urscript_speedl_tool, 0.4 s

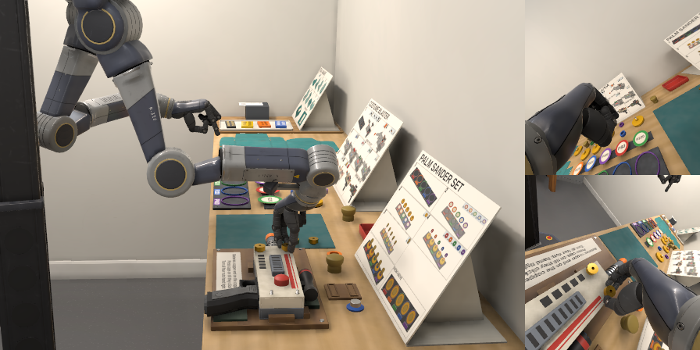R 61 551 1389, 0 100 0, -43 0 90, 17, tips 15 30 124, 24 61 125, 6 62 125, -10 43 56, -22 42 51. L -127 394 1843, 64 76 4, -76 64 -4, 0, tips 21 -44 80, 17 -48 124, 6 -44 74, -10 -40 66, -22 -39 59. Base. Camera 614, 0 27 96, 100 -1 0

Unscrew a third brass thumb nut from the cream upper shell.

speedl(in_tool([0.001, 0.001, 0.002, 0.02, 0.01, 2.22]), a=5) # right
rq_move(183) # right
set_thumb([0.001, -0.021, 0.003]) # right
set_index([0.001, 0.020, 0.002]) # right
set_middle([0.000, 0.019, 0.002]) # right
set_ring([0.000, 0.000, 0.003]) # right
set_little([0.000, 0.000, 0.000]) # right
speedl(in_tool([0.000, 0.001, -0.001, 0.00, 0.00, 0.00]), a=5) # left
rq_move(255) # left
set_thumb([0.000, 0.000, 0.000]) # left
set_index([0.000, 0.000, 0.000]) # left
set_middle([0.000, 0.000, 0.000]) # left
set_ring([0.000, 0.000, 0.000]) # left
set_little([0.000, 0.000, 0.000]) # left
set_base([0.000, 0.000, 0.000])
